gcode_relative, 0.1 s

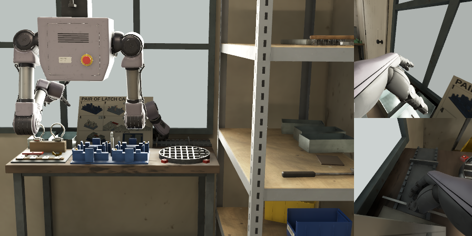R 542 -333 45, 57 29 -77, 1 -94 -35, 12, tips 15 33 125, 22 60 125, 5 60 126, -11 40 66, -27 38 59. L 450 199 256, 75 -25 -61, -46 -86 -22, 96, tips 15 12 123, 26 -105 124, 5 -106 125, -16 -106 122, -40 -102 103. Base. Camera -1845 -381 589, 98 -2 -18, -2 -100 1

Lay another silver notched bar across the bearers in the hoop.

T1 G91 G1 X0.1 Y1.7 Z-3.1
